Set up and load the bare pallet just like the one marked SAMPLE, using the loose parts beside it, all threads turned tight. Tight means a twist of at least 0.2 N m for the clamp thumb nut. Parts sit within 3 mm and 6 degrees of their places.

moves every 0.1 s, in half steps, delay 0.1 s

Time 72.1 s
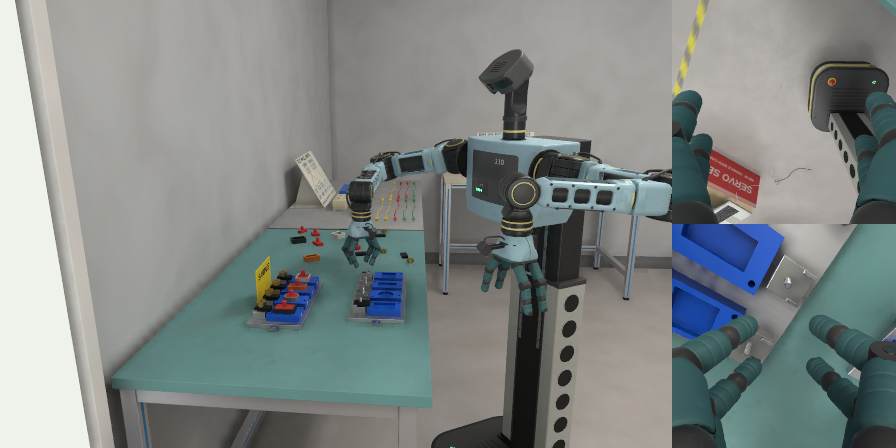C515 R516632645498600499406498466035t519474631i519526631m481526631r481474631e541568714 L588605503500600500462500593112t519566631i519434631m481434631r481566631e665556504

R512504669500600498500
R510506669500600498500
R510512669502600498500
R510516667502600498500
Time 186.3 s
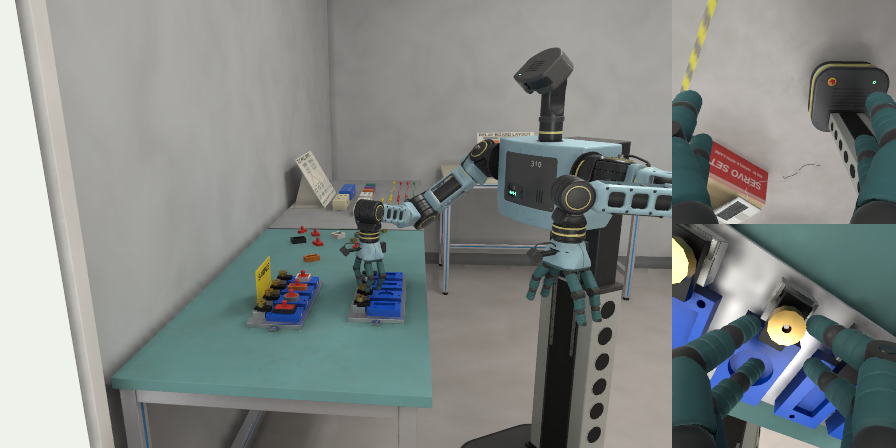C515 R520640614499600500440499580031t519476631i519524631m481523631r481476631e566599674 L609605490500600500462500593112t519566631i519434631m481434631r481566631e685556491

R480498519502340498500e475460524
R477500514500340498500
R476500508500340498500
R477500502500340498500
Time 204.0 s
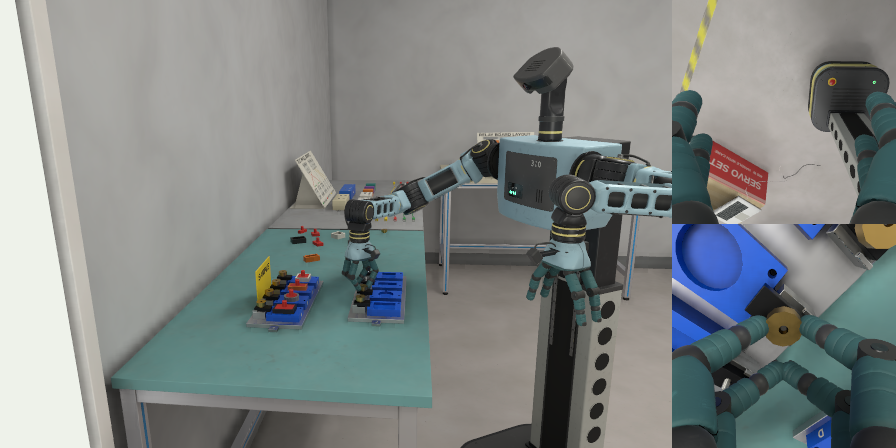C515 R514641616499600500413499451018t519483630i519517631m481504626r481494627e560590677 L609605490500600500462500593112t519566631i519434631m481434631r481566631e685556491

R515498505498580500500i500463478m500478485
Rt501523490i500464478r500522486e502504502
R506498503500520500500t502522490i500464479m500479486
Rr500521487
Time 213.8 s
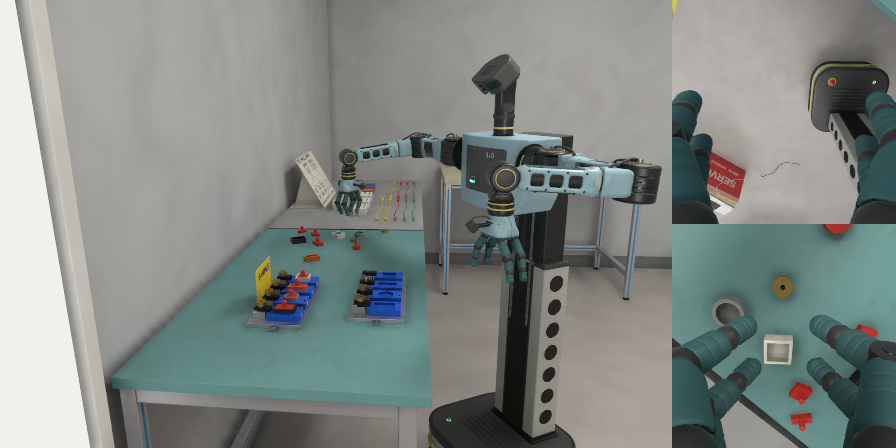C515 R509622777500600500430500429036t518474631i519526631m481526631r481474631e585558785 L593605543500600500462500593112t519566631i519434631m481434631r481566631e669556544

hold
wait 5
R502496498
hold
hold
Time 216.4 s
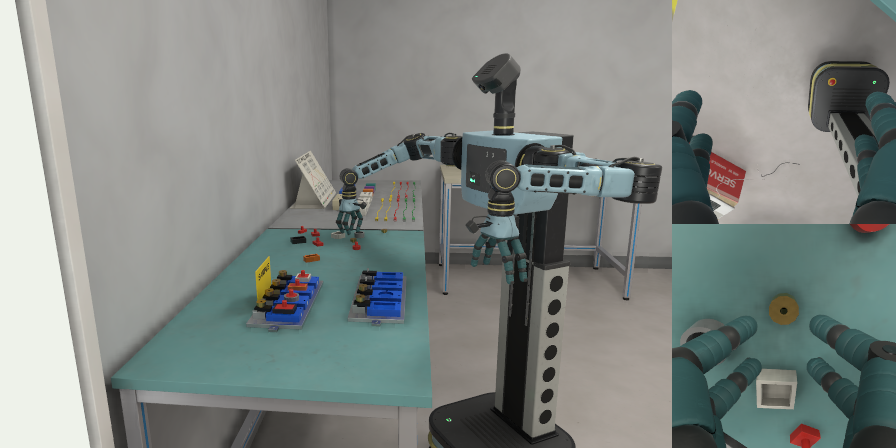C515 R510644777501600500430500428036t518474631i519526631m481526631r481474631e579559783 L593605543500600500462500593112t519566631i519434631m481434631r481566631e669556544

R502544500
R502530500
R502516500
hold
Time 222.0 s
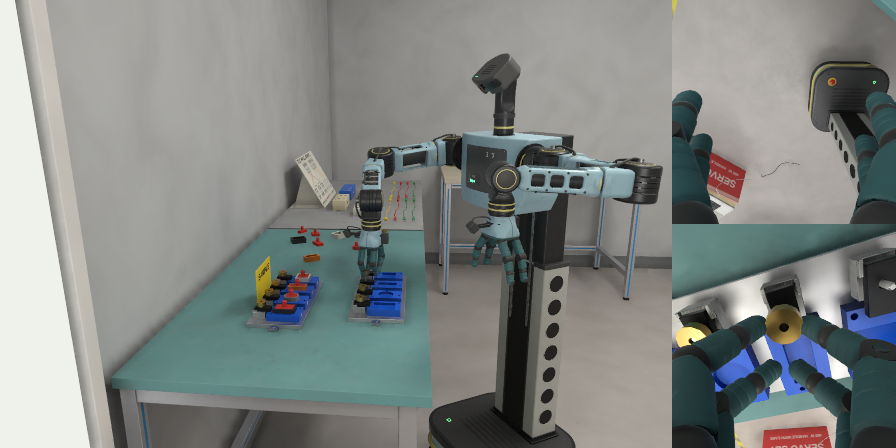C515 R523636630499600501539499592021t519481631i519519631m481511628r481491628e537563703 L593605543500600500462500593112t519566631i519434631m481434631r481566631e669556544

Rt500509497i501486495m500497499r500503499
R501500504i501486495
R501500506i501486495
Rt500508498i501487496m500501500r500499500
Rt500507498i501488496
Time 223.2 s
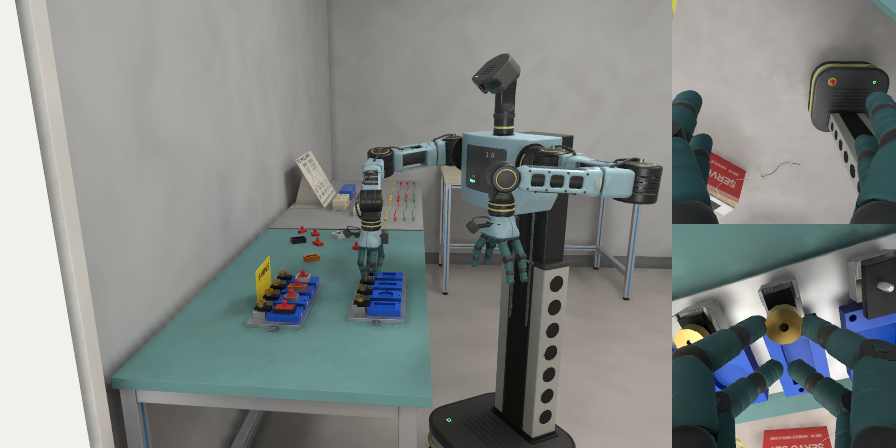C515 R523636630499600501539500592021t519481631i519519631m481510628r481492628e537563704 L593605543500600500462500593112t519566631i519434631m481434631r481566631e669556544

R504510501i501490497m500501500
R502510502i501490497
R502510502i501490496
R502510502t500507498i501488496m500499500r500501500
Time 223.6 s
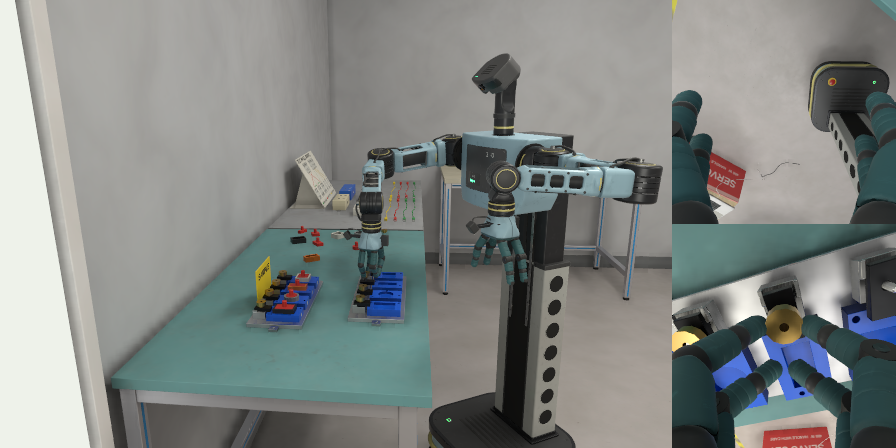C515 R523638630500600501539499592021t519481631i519519631m481511628r481491628e537564703 L593605543500600500462500593112t519566631i519434631m481434631r481566631e669556544

R502510502i501487495m500498499r500502499
R502508502t500508497i501486495m500497499r500503499
Ri502487495m500498499r500502499
Rt500508498i502487496m500499500
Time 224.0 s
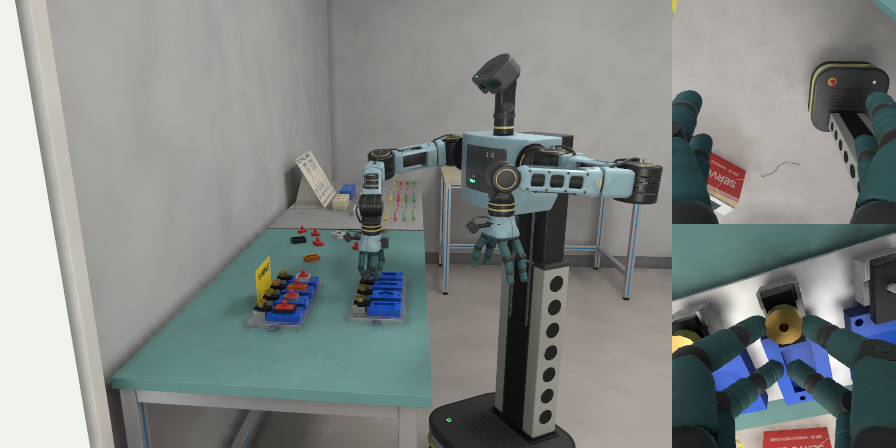C515 R523639630500600501540499592021t519482631i519519631m481509628r481493628e537565703 L593605543500600500462500593112t519566631i519434631m481434631r481566631e669556544

R502500502i502487496
Ri502487496
Rt500507498i502487496r500499500
Rt500506498i502488496m500502500r500498501
R498500500498526500500t500505498i502490497m500503501r500497501e501496496
R493500493496574499500i502491497m500504501r500497501
R488500490496616499500i502490497m500502501
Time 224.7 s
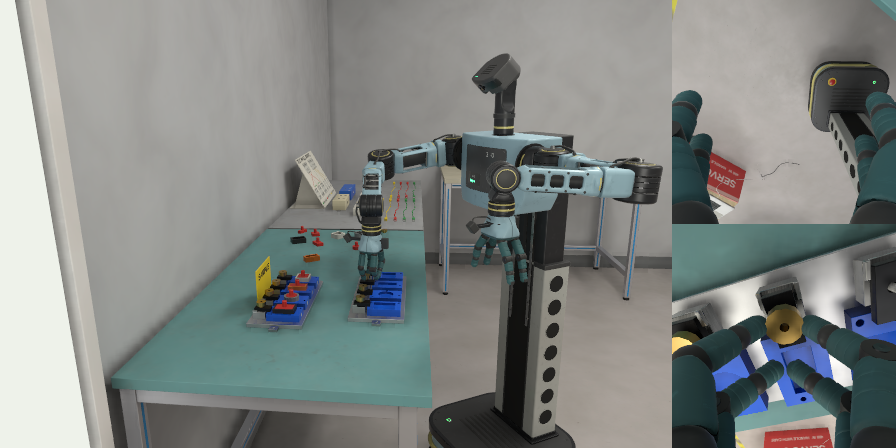C515 R523640630499600501542500591021t519482631i519519631m481510628r481492628e537564703 L593605543500600500462500593112t519566631i519434631m481434631r481566631e669556544

R482500489498642500500t500508498i502486495m500497499r500502499e506504481
R477500492498652498500t500510497i502483494m500493498r500506498e505502483
R476500496498656498500t500511497i502482493m500492497r500507497e504502480
R476500500500658500500t500510497i502483494m500496498r500505498e505506487
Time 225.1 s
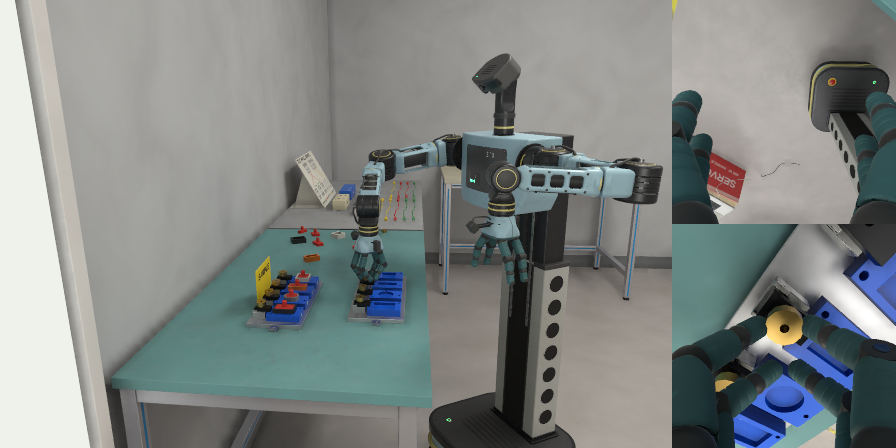C515 R521640628500600499590500543020t518482631i519519631m481509628r481492628e538565701 L593605543500600500462500593112t519566631i519434631m481434631r481566631e669556544

R475500505500658500500t500508498i502485495m500500499r500501500e503504494
R477500512500658500500t500506498i502487496m500502501r500498501e500502500
R479498516500658500500t500505498i502489496m500504501r500497501e499500506
R482500521500658500500t500504499i502490497m500504502r500496502e498500512
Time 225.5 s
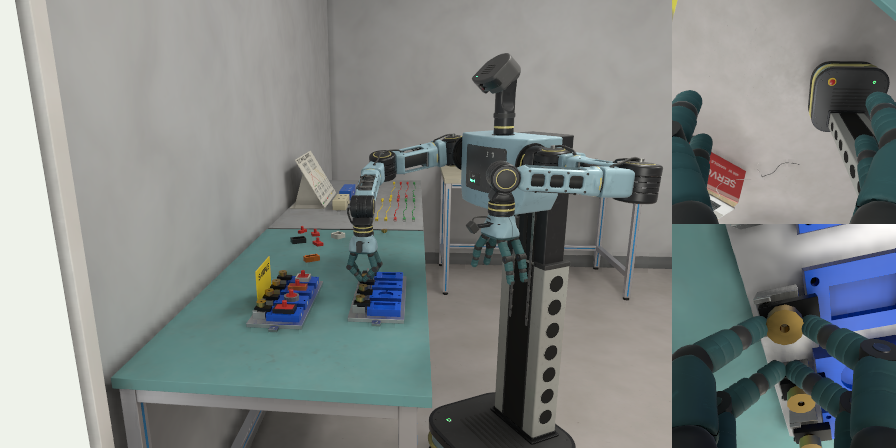C515 R516640628500600499586500448021t518482631i519519631m481509628r481493627e538565700 L593605543500600500463500593112t519566631i519434631m481434631r481566631e669556544

R487500524500658500500i502491497m500504501r500496501e495500513
R493500527500658500500t500506498i502488496m500500501r500499500e496500524
R497500528498658500500t500507498i502488496m500498499r500502499e494498523
R503500529498658500500t500508498i502487496m500497499r500503499e493498525
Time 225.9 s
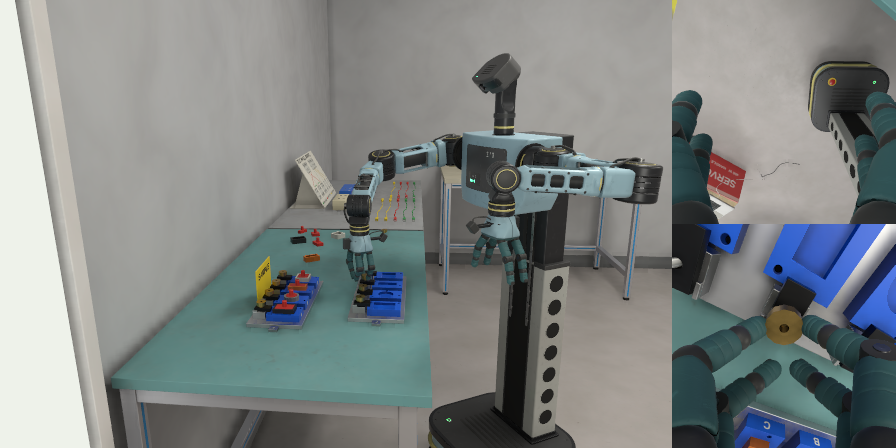C515 R514640632500600500515500401021t518482631i519519631m481512629r481490628e537565703 L593605543500600500462500593112t519566631i519434631m481434631r481566631e669556544

R509500528498658498500i502486496m500497499r500503499e494498523
R514500525500660498500i501486495m500498499e496498524
R518500522500660498500t501507498i501488496m500500499r500501500e496500520
R521500516500658498500t501506498i501490497m500502501r500498501e497500516
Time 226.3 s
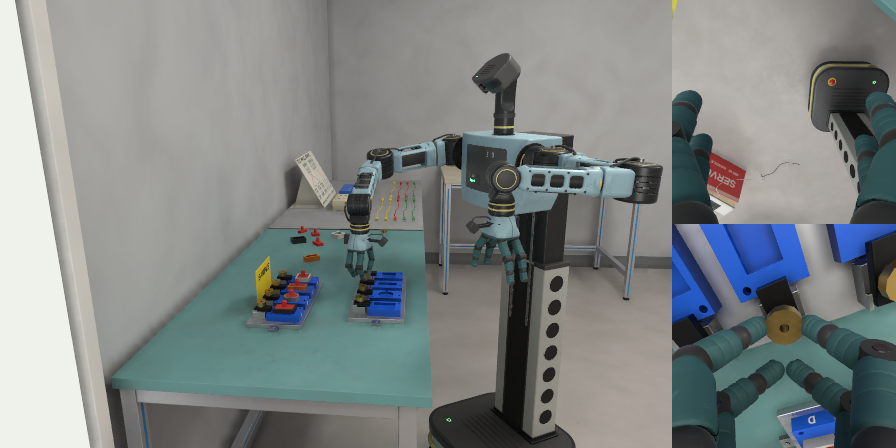C515 R515640636500600499434499425020t518482631i519518631m481509628r481493627e536564708 L593606543500600500462500593112t519566631i519434631m481434631r481566631e669556544

R524500513500658498500t500505498i501491497m500504501r500496501e499500516
R527500507500658498500t500504499i501492498m500505502r500495502e499500506
R528500501500658498500i501493498
R525500495500660500500t500507498i501489496m500498499r500502499
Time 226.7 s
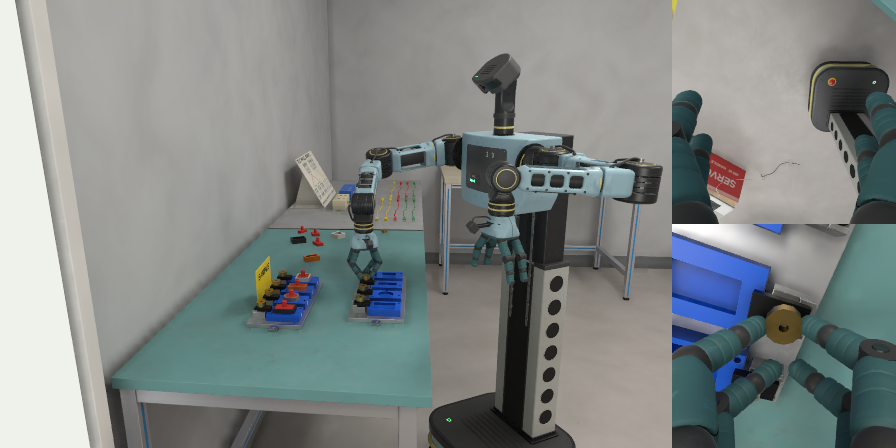C515 R519640637500600499400500503021t518481631i519519631m481513629r481489629e536564710 L593605543500600500462500593112t519566631i519434631m481434631r481566631e669556544

R524500490500660500500t500509497i501487495m500495498r500505498
R521500486500658500500i501486495m500494498e503506484
R518498481500658498500i501487495e504502480
R511498484500632498500i501487496m500499500e504500480
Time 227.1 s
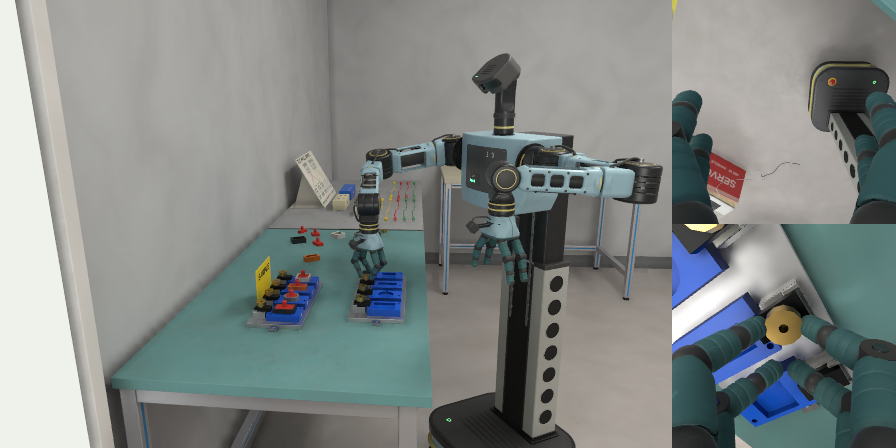C515 R523640635500600499439500579020t518482631i519518631m481509627r481493627e536565708 L593605543500600500462500593112t519566631i519434631m481434631r481566631e669556544

R506498489500586500500i501487496r500500501
Rt500507498i501488496m500502501r500499500
Ri501489497r500498501
R502500502t501506499i501489497m500503501
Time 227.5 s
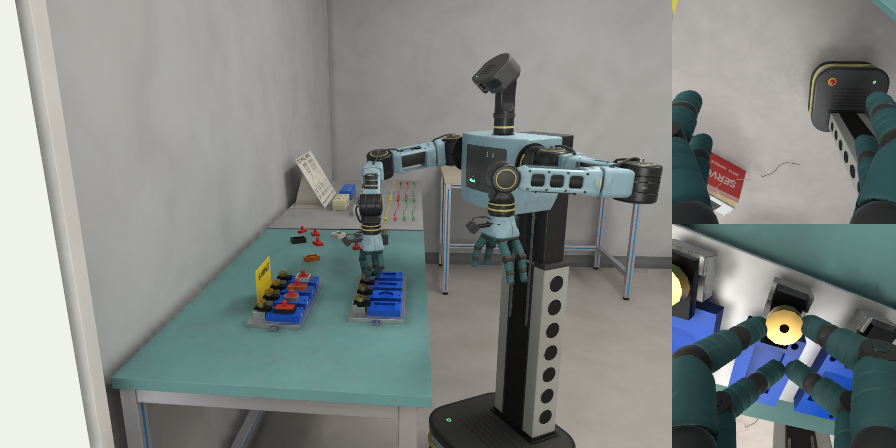C515 R523640633500600500481500598020t518482631i519519631m481509628r481493628e537565706 L593605543500600500462500593112t519566631i519434631m481434631r481566631e669555544

Ri501490497r500498501
R502500502498500500500t501505499i501490497m500502501r500498501
Ri501492498m500503501r500497501
Rt500504499i501493498m500504501r500496501
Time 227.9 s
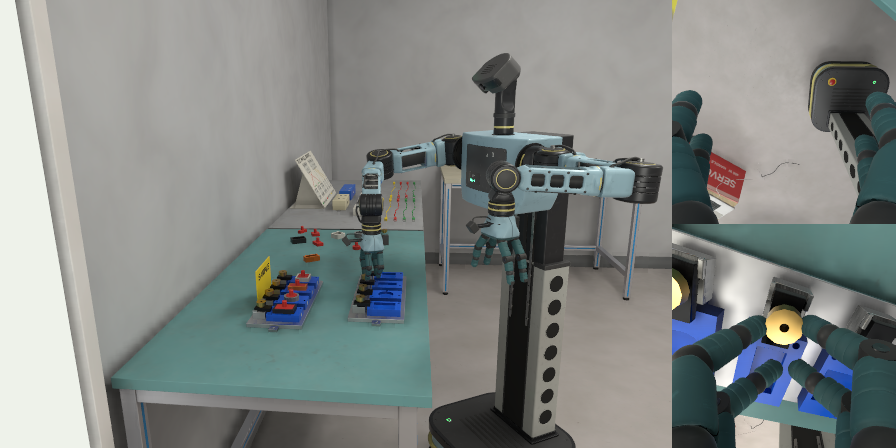C515 R524640633500600500482500598021t519482631i519519631m481511629r481491629e537565707 L593605543500600500462500593112t519566631i519434631m481434631r481566631e669555544

Rt500502499i501496499m500501500r500499500
Rt499500500i500499500m500498500r500502500
Rt500498500i500502500m500500499r500500499
Rt500496500i500504500m500503500r500497500
Rt501494500i500506500m500507501r500491501
Rt500496500i500504500m500508502r500490502
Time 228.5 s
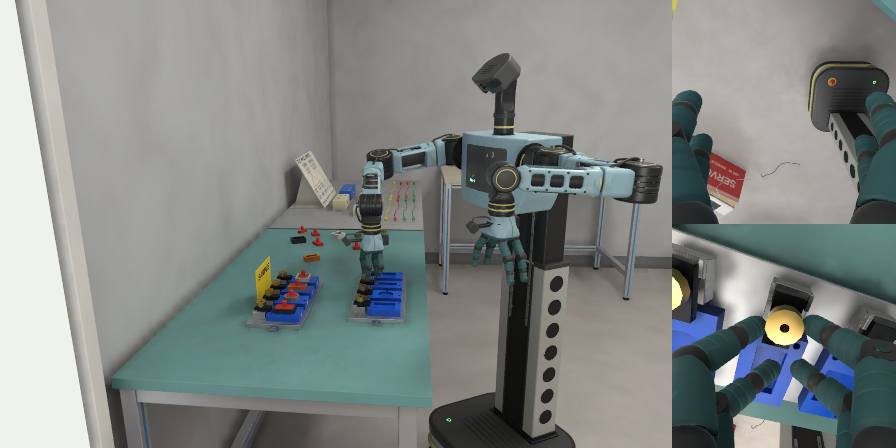C515 R524640633500600499482501598025t518480631i519521632m481513629r481489629e537565707 L593605543500600500462500593112t519566631i519434631m481434631r481566631e669555544

Rt500499500i500501500m500507502r500491502
Rm500505501r500494501
R501498508500474500500
R495496515500426500500i500499499m500502500r500498500
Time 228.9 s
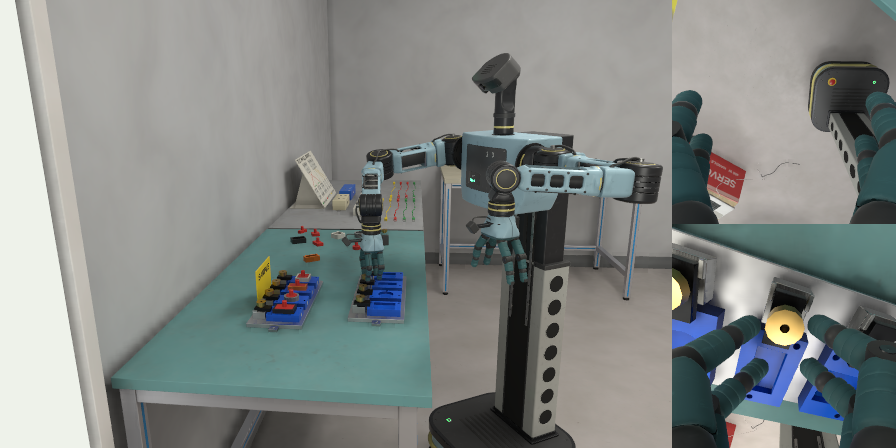C515 R524640633500600499482501598032t519476631i519524632m481521631r481478631e537565707 L593605543500600500462500593112t519566631i519434631m481434631r481566631e669555544

R490496521500384502500
R488498522500356502500e497496514
R484498519500346502500m500501500e498492512
R481498517500342502500e497490504
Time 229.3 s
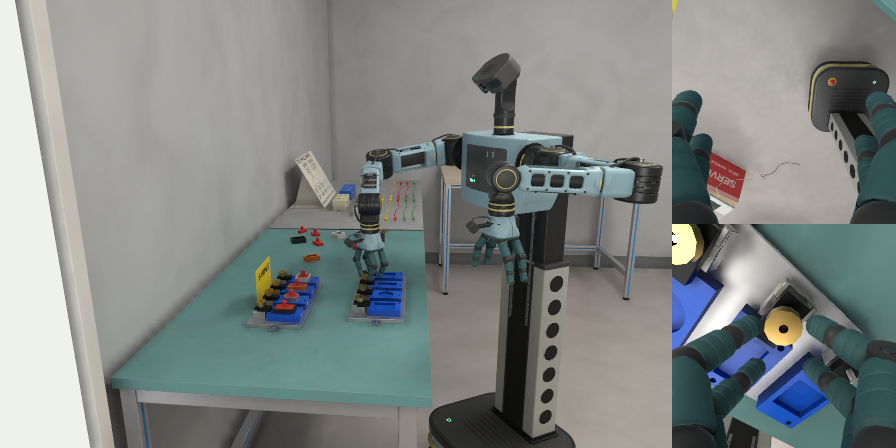C515 R522640636500600499428501570031t519476631i519523631m481523631r481477631e536565709 L593605543500600500462500593112t519566631i519434631m481434631r481566631e669555544

R478498510500340500500
R477498506500340500500
R476500500500340502500
R479500494500340502500e503502482
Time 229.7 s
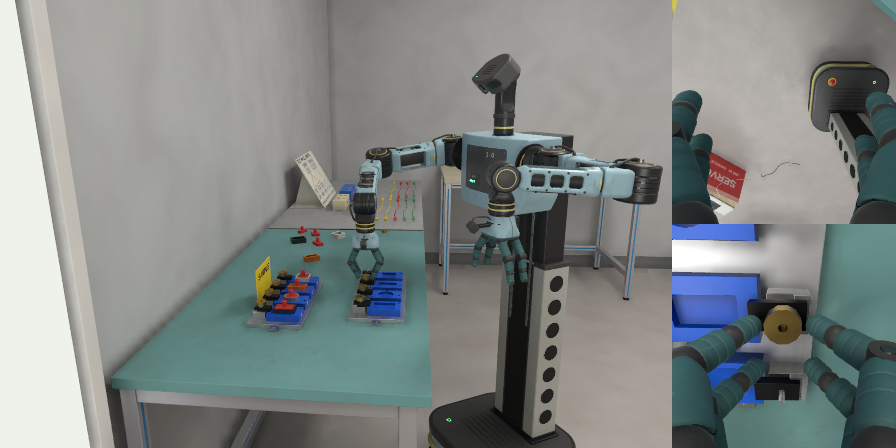C515 R518639637500600499401500489031t519476631i519523631m481524631r481477631e536564709 L593605543500600500462500593112t519566631i519434631m481434631r481566631e669556544

R479500490500340502500e504500478
R483498485500338502500e505500472
R487498481500338502500e505502470
R492498478500338502500e507504471
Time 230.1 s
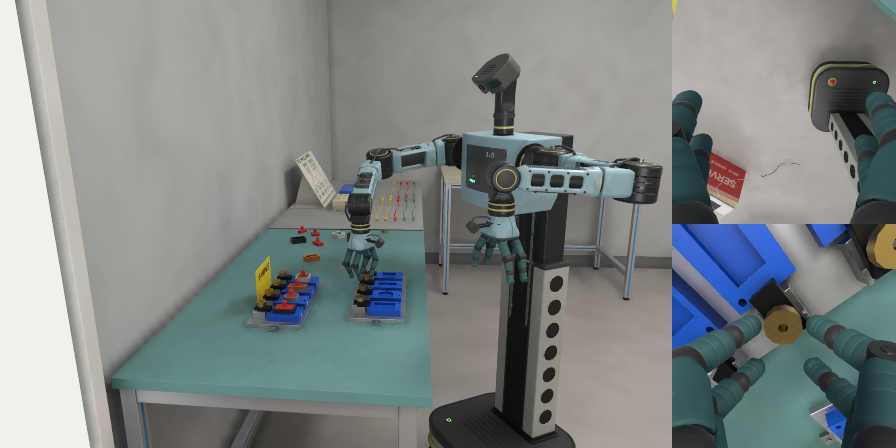C515 R515640635500600499446499416031t519476631i519523631m481524631r481477631e537564706 L593605543500600500462500593112t519566631i519434631m481434631r481566631e669556544

R498498479500340502500e506504469
R504498478500340502500e507504473
R510498479500340502500e506502477
R516498481500340502500e506502479
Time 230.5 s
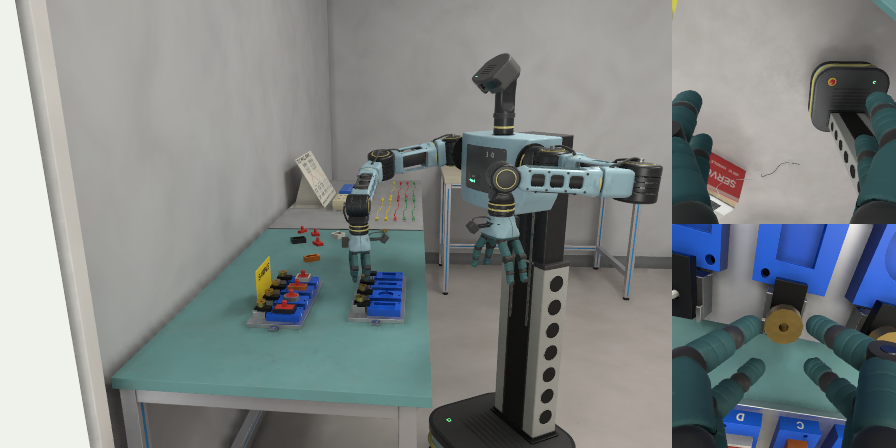C515 R514639631500600499531499405031t519476631i519523631m481524631r481477631e538565702 L593606543500600500462500593112t519566631i519434631m481434631r481566631e669556544

R519498485500340502500e504502480
R523498488500340502500e504500491
R523500494500340500500e503500496
R525500498500340500500
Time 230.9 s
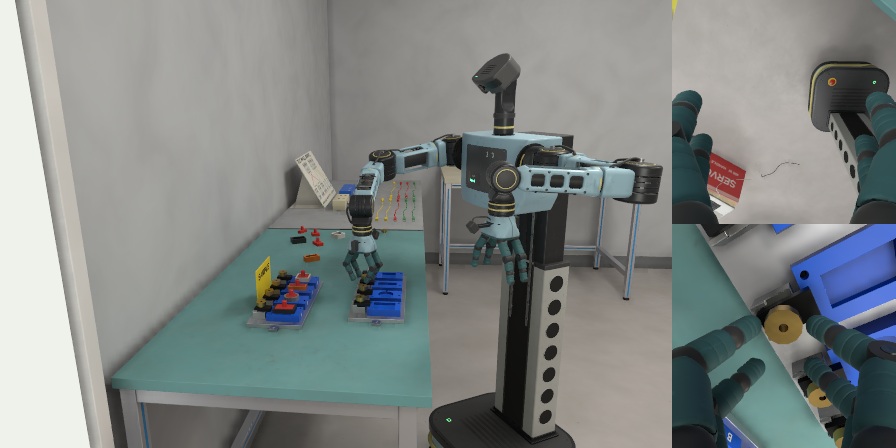C515 R517639628500600499593500464031t519476631i519523631m481524631r481477631e538565700 L593605543500600500462500593112t519566631i519434631m481434631r481566631e669555544

R526500505500340502500
R524498511500340502500e496496509
R523498517500340502500e495494515
R521498520500340500500e495492515
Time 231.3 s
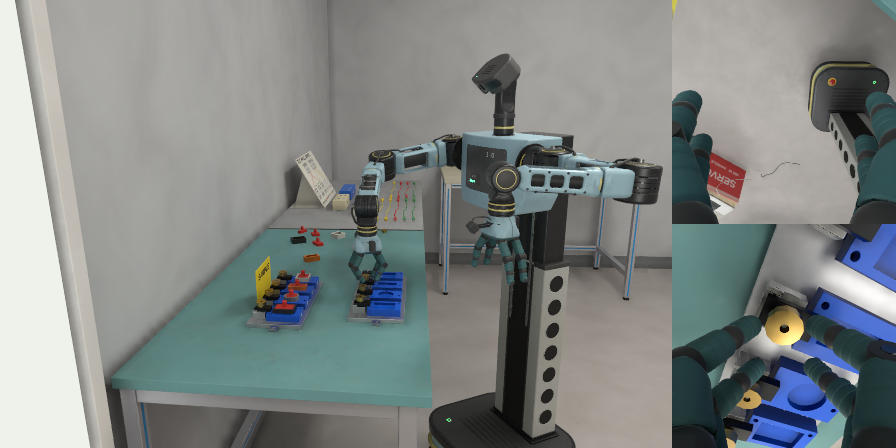C515 R521639628500600499587501550031t519476631i519523631m481524631r481477631e538564702 L593605543500600500462500593112t519566631i519434631m481434631r481566631e669556544

R515500519500366500500t500506499i500496500m500496500r500504500
R510500514500412500500
Rt500506500i500496500m500496500r500504500
Rt500499500i500496500m500496500r500504500
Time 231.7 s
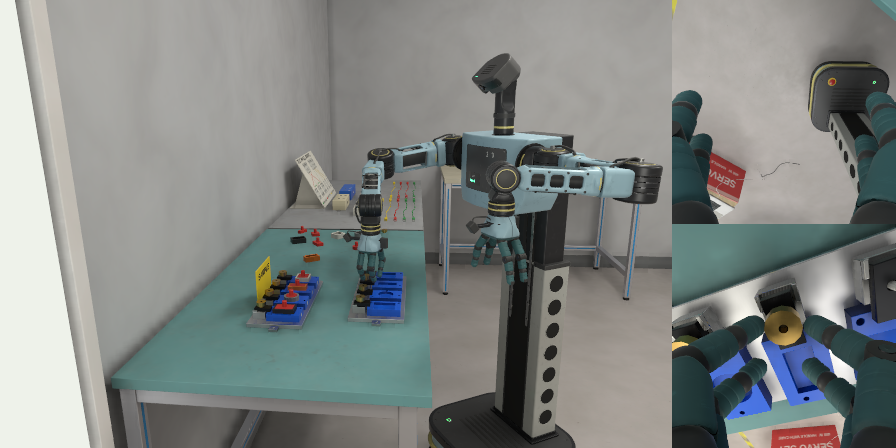C515 R523639631500600499539501592025t519480631i519521631m481521631r481479631e537564704 L593605543500600500462500593112t519566631i519434631m481434631r481566631e669556544

Rt500510496i500485495m500486495r500514495
Rt500520491i500471486m500473487r500527487
R500498498500526500500t500525488i500466481m500469482r500531482
R496498491500574500500t500522490i500469484m500481489r500519489
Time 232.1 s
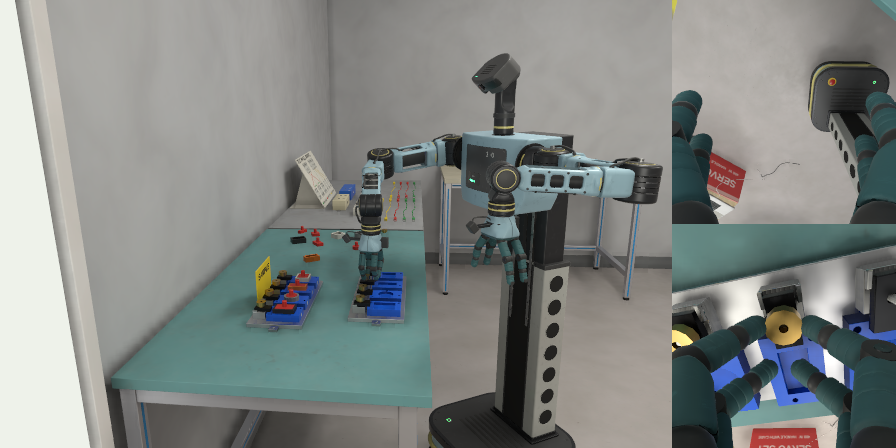C515 R523640631500600499533501594021t519482630i519519630m481506626r481495626e537564704 L593605543500600500462500593112t519566631i519434631m481434631r481566631e669556544

R490498486500618500500t500521491i500470485m500485492r500515492e506504479
R486498485500646500500t500518493i500472487m500488494r500513494e507504475
R484498489498656500500t500517494i500474488m500489495r500511495e504502478
R479498492498660500500t500516494i500475489m500490495r500510495e504504480
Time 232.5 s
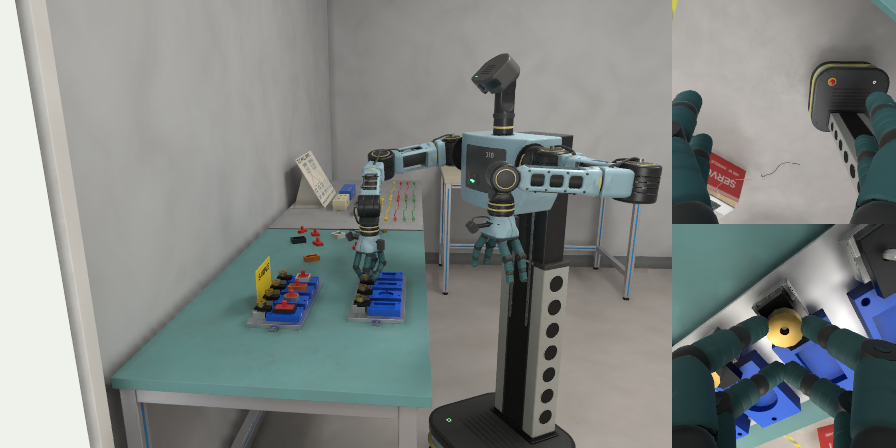C515 R521640629500600500581500558020t519482630i519519630m481506626r481495626e538564701 L593605543500600500463500593112t519566631i519434631m481434631r481566631e669556544

R478498496500660500500t500515495i500477490m500491496r500508496e506504491
R475498502500660500500t500514495i500479491m500493497r500507497e504504491
R476498508500662500500i500480492m500494497r500506497e501502494
R477498514500662500500t500513496i500481493m500495498r500505498e499502504
